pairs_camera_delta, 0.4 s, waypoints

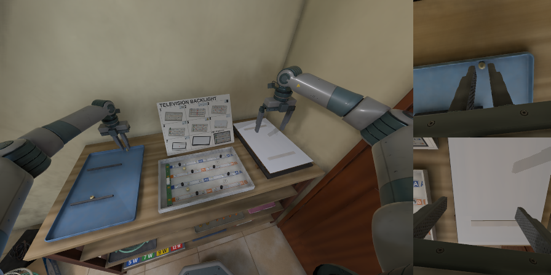R 328 -47 716, 0 75 66, 99 -9 10, 128. L -474 58 804, 0 75 66, 97 -16 19, 23. Base. Camera 610, 0 -75 -66

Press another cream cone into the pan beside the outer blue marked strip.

R: position x=+0 y=+0 z=+0 | L: position x=+0 y=+13 z=+12 rotation rx=+0.1 ry=+0.0 rz=+0.0 | base forward=+0 left=+0 turn_left=+0.0
